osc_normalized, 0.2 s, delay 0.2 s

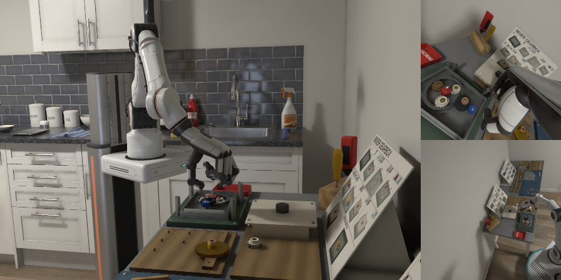R 630 -205 112, 2 -1 -100, 80 60 1, 26, tips 23 30 159, 24 93 157, 9 62 105, -14 57 93, -30 56 84. Base. Camera 1460 -1108 471, -67 72 -17, 74 68 -2

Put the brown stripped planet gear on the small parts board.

[-0.151, 0.180, -0.019, 0.002, -0.006, 0.121, 0.81, 0.002, -0.011, -0.004, 0.003, -0.007, -0.003, 0.000, 0.000, 0.000, 0.000, 0.000, 0.000, 0.000, 0.000, 0.000, 0.000, 0.000, 0.000]
